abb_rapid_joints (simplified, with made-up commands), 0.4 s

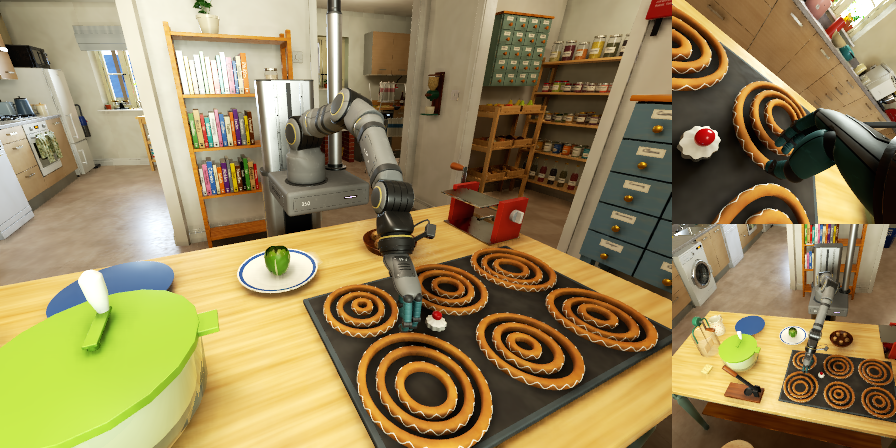R joints -14 66 -27 60 18 23 15, 689 -27 60, 0 0 -100, 94 -34 0, 21, tips 13 23 105, 18 56 105, 3 56 105. Torso joints 582. Base. Camera 1023 -301 433, -84 36 -41, 39 92 -1
MoveAbsJ [-14.2,66.2,-27.1,60.5,18.0,23.1,15.5], v10, fine, tool0;
g_MoveTo 20.7;
Set_thumb [12.9,22.7,104.7];
Set_index [17.8,56.1,105.5];
Set_middle [3.5,55.9,105.3];
Set_torso [581.6];
Set_base [0.0,0.0,0.0];

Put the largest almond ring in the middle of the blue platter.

MoveAbsJ [-13.8,69.6,-26.3,59.2,18.5,20.6,16.2], v80, fine, tool0;
g_MoveTo 20.8;
Set_thumb [13.0,22.5,104.7];
Set_index [17.7,56.0,105.7];
Set_middle [3.5,56.3,105.6];
Set_base [0.1,0.1,0.0];
